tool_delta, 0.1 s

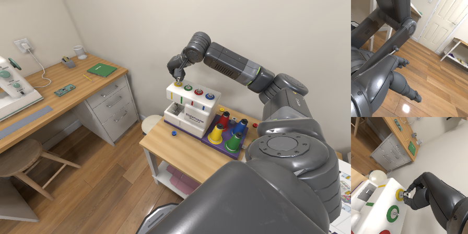R 16 386 577, 18 94 29, -82 -2 57, 5, tips 16 32 124, 16 59 125, 6 45 63, -10 43 57, -22 41 51. L -219 879 -345, 12 47 -88, -99 3 -12, 96, tips 15 12 123, 21 -106 124, 4 -106 125, -13 -107 122, -28 -104 102. Base. Head -37 49. Camera 1419, 1 76 65, 100 -1 0

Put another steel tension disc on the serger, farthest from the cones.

R503500508500500500495t501507498i500493498m500500501r500500500l501500501 L500500500 B500500500
